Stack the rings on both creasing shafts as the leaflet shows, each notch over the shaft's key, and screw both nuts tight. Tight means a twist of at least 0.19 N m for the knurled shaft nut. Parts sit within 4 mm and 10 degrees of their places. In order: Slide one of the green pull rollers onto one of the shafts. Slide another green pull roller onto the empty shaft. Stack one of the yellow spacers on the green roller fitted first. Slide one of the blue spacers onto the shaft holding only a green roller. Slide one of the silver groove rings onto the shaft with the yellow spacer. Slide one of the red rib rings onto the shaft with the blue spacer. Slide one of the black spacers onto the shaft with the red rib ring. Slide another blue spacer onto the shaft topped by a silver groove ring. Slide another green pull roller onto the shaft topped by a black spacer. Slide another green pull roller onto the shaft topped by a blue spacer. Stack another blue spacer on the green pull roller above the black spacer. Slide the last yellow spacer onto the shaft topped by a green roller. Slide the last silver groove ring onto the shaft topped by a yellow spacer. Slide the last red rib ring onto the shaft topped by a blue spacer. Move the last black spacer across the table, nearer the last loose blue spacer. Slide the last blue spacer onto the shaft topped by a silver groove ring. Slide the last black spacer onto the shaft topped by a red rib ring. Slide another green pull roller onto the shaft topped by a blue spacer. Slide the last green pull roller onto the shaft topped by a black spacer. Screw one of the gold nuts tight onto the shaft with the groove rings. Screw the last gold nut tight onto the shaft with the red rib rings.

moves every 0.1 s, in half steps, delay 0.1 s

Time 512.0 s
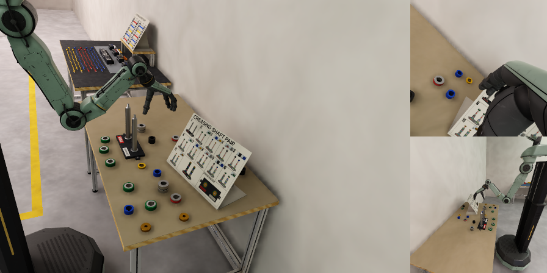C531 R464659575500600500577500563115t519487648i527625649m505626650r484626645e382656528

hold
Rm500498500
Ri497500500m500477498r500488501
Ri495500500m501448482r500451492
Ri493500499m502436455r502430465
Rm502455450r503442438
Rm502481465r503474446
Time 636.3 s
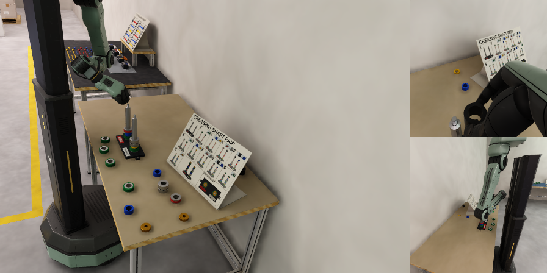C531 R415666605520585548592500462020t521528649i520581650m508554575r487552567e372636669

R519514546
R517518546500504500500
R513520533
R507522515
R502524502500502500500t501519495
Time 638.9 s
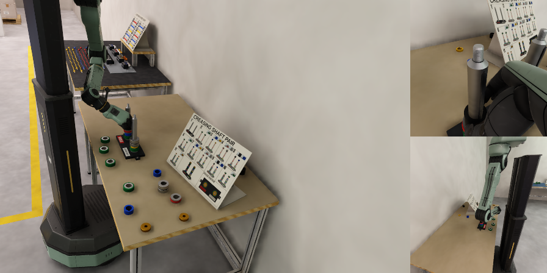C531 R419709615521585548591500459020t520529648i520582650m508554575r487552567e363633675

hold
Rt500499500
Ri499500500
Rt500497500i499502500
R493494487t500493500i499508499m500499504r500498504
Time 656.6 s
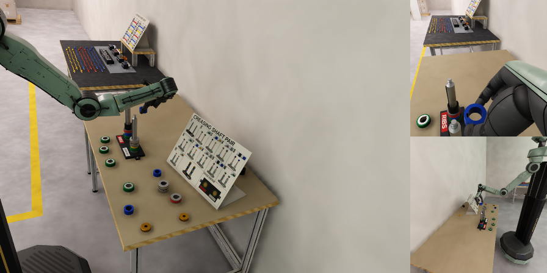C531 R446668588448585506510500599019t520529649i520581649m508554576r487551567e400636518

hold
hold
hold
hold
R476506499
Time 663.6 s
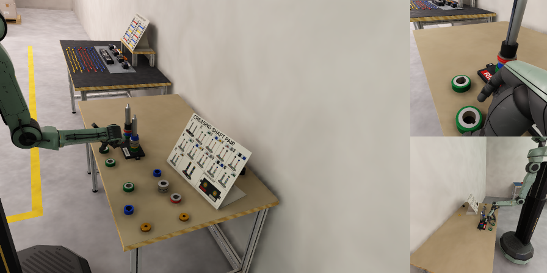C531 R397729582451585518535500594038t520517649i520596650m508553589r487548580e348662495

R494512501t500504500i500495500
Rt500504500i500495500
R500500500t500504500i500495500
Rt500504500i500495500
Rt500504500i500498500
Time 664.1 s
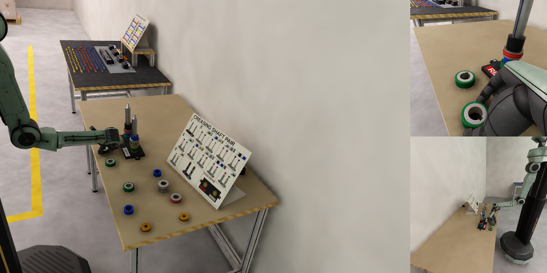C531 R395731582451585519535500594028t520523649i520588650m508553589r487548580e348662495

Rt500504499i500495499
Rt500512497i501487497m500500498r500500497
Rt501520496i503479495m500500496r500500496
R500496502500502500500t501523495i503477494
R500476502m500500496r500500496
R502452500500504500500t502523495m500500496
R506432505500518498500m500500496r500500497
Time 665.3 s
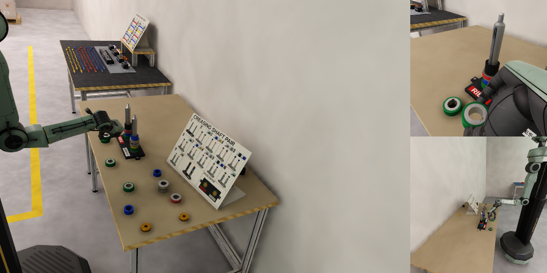C531 R399709587463587533567500574026t519524648i520586650m508553578r487550570e336663487

R512446517500546498500m500501498r500501498
R508448515502544498500
R508450515502544500500
R508452515502546500500
R508452515500548500500
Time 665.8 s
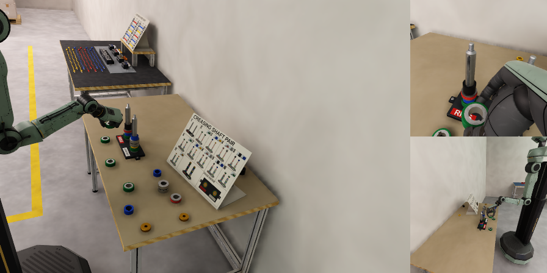C531 R402694592481587546592499539026t519524648i520586650m508554576r487551567e335663484

R508450517502548502500
R510450519502550500500
R510448519502554500500
R512446521502556500500
R511448525500556502500
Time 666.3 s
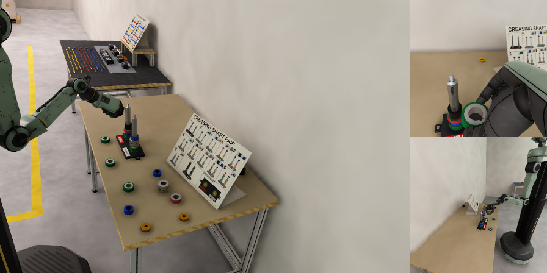C531 R406680597505585552600499491026t519524648i520586650m508554576r487551567e341663494

R511450527500554502500
R513456526500548500500
R514466524500540500500
R512482521498528502500
R510492517498518502500
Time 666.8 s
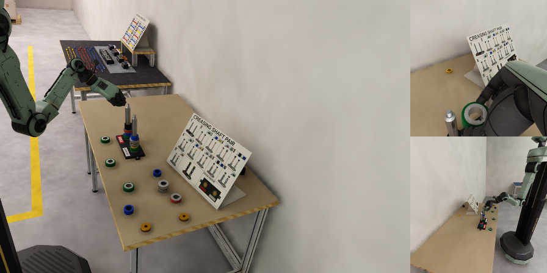C531 R410668603528584546586500448026t519524648i520586650m508554576r487551567e346659516

R505496509
hold
hold
hold
R516508522
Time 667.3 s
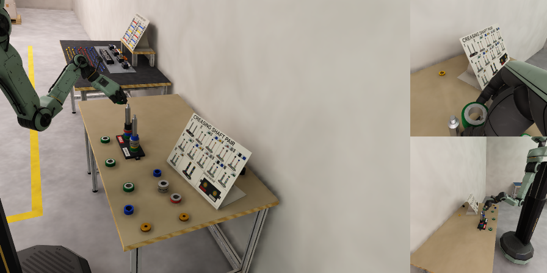C531 R411667605530585544583500444026t519524648i520586650m508554576r487551567e347658519

R532514544
R533518546
R526520537
R514520522
R503522508
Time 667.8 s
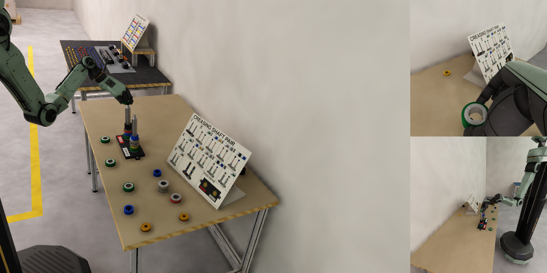C531 R418672614530585543583500444026t519524648i520586650m508554576r487551567e350655526

R500522502
R500522500
R500520500
R500520500
R500520500
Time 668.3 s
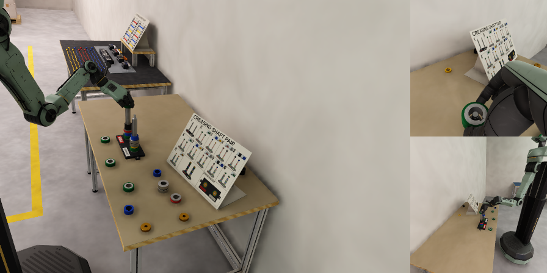C531 R419678615530585543583500444026t519524648i520586650m508554576r487551567e350655525

R500520498
R500526498
R500536500
R500556500
R500572500
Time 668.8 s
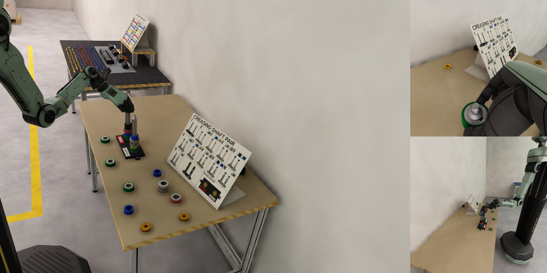C531 R419686615530585544583500444026t519524648i520586650m508554576r487551567e349656523

R500572500
R500564500
R498544498
R498524498
R500510500
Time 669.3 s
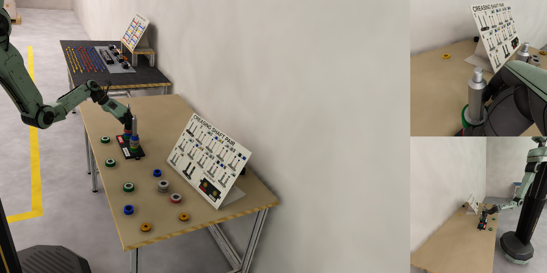C531 R419703615530585544583500444026t519524648i520586650m508554576r487551567e349657522

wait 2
Rt501512498i501489498
R500500500t499500500i500499500
Rt500499500i500501500
R500500500
Rt500499500i500501500
hold
Rt500495500i500505500m500500501r500500501
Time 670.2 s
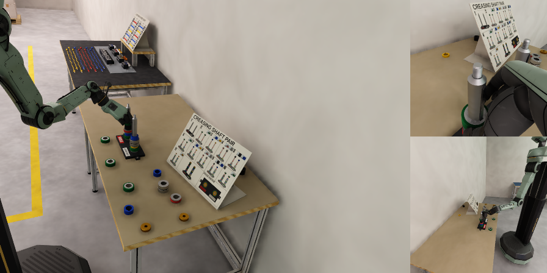C531 R419703615530585544583500444030t519522649i519588650m508554576r487551567e349657522

R493494491t500492500i500510500m500499506r500498506
R483488474t500490500i500511500m500498509r500499506
R464486460500504500500t500494500m500498509r500499507
R445488452500508500500t500497500m499500507r500499506
R424502458500512500500r500499505
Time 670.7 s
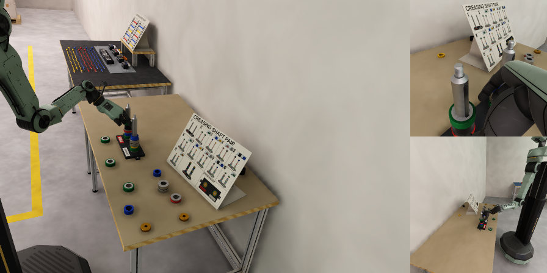C531 R411701607531585543581500442045t519512649i519600650m508552587r487549576e345659514

R409524470500518500500m500501503r500500503
R401538482500524500500r500500502
R401542486498526502500m500500501
R416546491498522502500
R438554500500518502500
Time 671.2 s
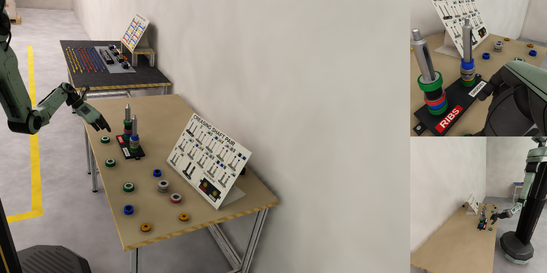C531 R386710601539585536568500426046t519511649i519600650m508553590r487548580e339659515

R465552504500512502500
R489538509
R501524506498502502500
hold
hold
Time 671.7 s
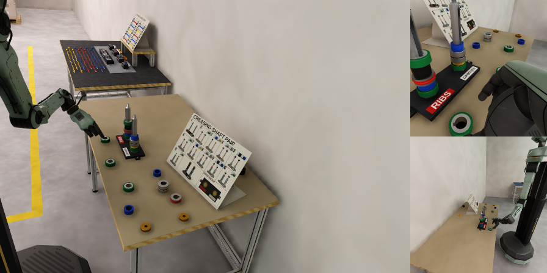C531 R382719602541585533563500422046t519511649i519600650m508553590r487548580e338658520

R500500500
hold
R502504502t500503500i500497500
R509518507t500506500i500495500
R517534514i500495500
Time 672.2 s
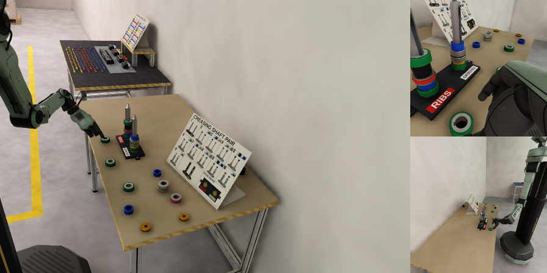C531 R383721603541585533563500422042t519514649i519597650m508553590r487548580e338657521

R520542518t500505500i500495500
R520544518t500504500i500495500
R517534514t500504500i500495500
R511522507t500504500i500495500
R504510504t500504500i500495500
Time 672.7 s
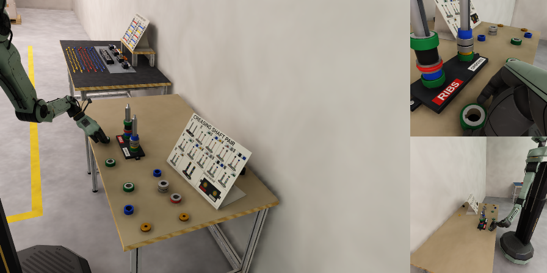C531 R388731607541585533563500422031t519521649i520590650m508552590r487548580e339654529

R500502500t500504500i500495500
Rt500504500i500495500
hold
Rt501512498i501488498m500500497r500500497
Rt502521495i503480495m500500496r500500496
Rt502523495i503478495m500500496
